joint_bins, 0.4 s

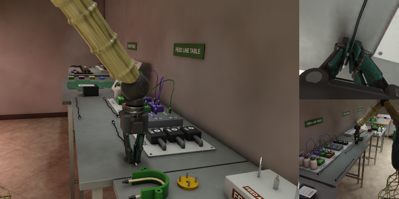R joints 150 52 -13 105 -58 -40 -69, 587 -626 18, 0 1 -100, 97 -25 0, 12. Torso joints 624. Camera 215 -1279 378, 54 82 -22, 84 -54 4

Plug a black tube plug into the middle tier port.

128 127 128 128 128 128 128 21 128
